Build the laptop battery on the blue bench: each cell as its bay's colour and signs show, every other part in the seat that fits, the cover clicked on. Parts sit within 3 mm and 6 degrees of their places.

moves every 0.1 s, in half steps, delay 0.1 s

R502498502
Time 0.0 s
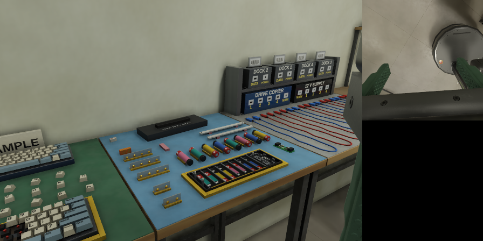C519 R515531259500600500537500593110e590440302

B501501497
B502505487
R500500502 B504510474
B506515462
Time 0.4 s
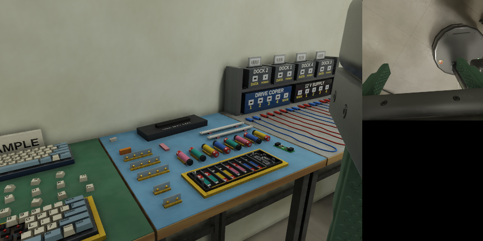C519 R512530262500600500541500591110e588440302

B508518451
B510522442
B512525434
B513527428
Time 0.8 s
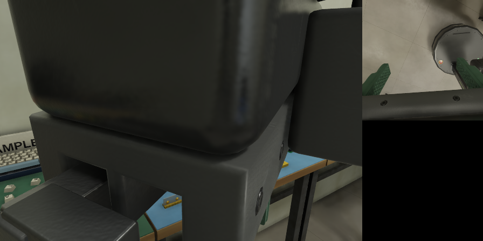C519 R497530274500600500556500583110e579440301

B514527424
B514528423
B514528424
B513527427
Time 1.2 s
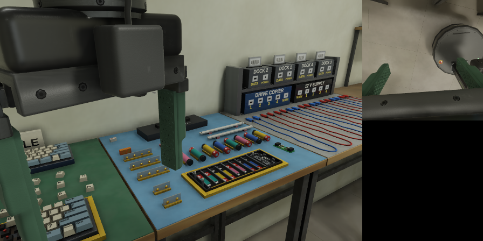C519 R481531296500600500573500568110e568440303

B512525432
B510522440
B508519449
B507515459
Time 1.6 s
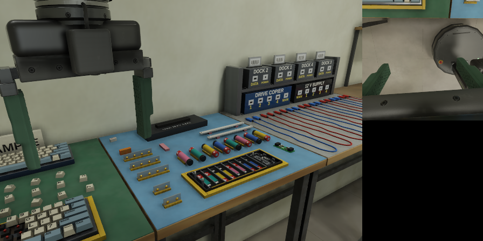C519 R472531315500600500584500554110e559440306

B505511471
B503506484
hold
hold
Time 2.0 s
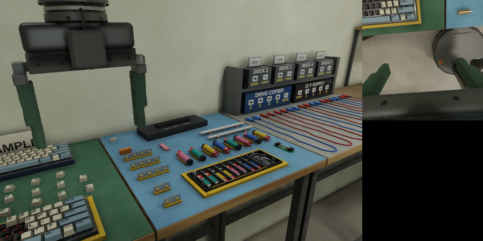C519 R470531322500600500587500549110e556439308

hold
hold
hold
hold
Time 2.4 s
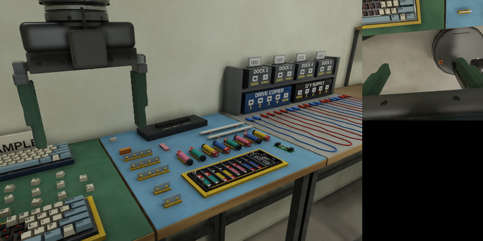C519 R470531321500600500587500549110e556440308

hold
R506500510500506500470
R510504524500514500500
R523514554500532500500
R533524581500552500500
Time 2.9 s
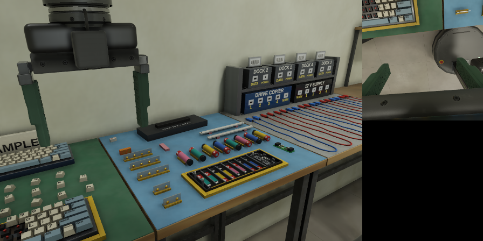C519 R471531325500600500591500542105e556439309

R542536603500570500500
R546546613500580500500
R546554617502584500500
R546556617502584500500
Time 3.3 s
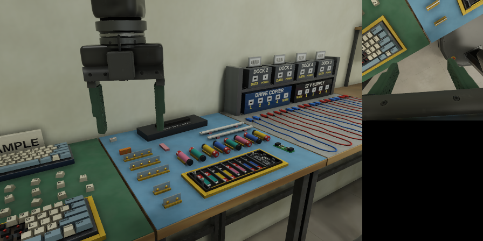C519 R480540347500600499600500490080e555440315

R548558615502586500500
R548558615502584500500
R546556617502578500500
R546552615502570500500
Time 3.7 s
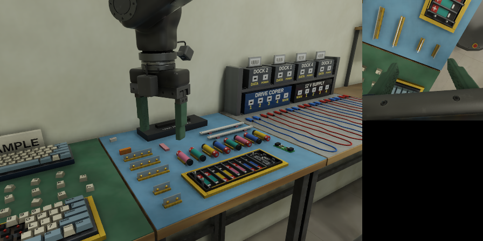C519 R490553372500600499575499434080e549443326

R544542607502550500500
R538530595502530500500
R525518566
R515508534
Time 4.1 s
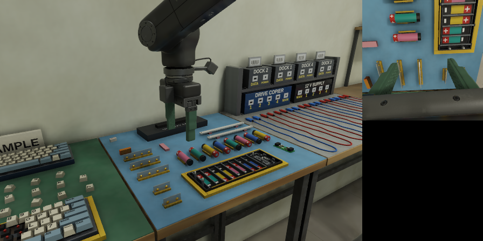C519 R499561393500600499549499413080e546447337

R506500512502500500500
hold
hold
hold
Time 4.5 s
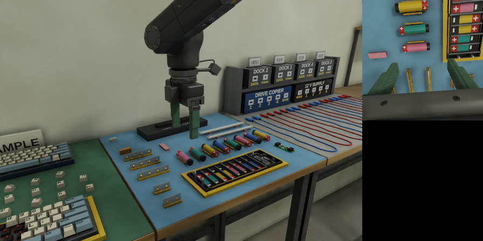C519 R500561396500600500549500413080e545447338

hold
hold
R502498498
hold
R502498498
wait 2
R502514500
R502530504
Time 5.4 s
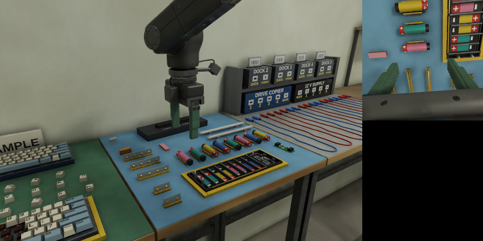C519 R500561396500600500549500413080e545447338

R502542508
R502548512
R502550512500502500500
R502550512
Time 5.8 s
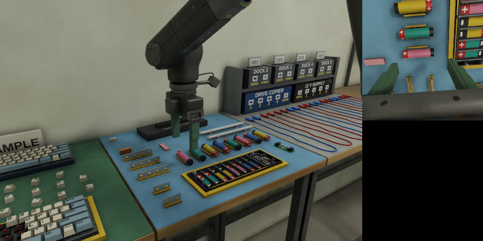C519 R500572399500600500549500413080e540451343

R502546510
R502540506
R502526502
R502510500500500502478
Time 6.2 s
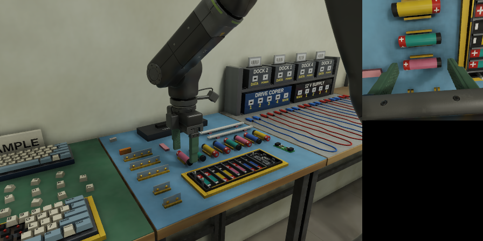C519 R500581400500600500548500413080e536455348

R502502498
hold
hold
hold
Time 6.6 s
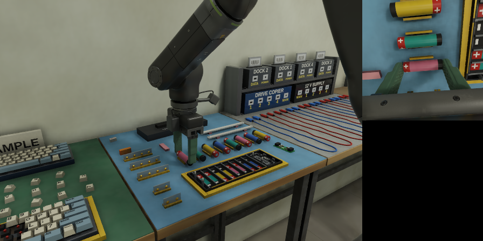C519 R500582400500600500548500413064e536455348

hold
R500496500
R500482500
R504464496
R520456488
R542460479
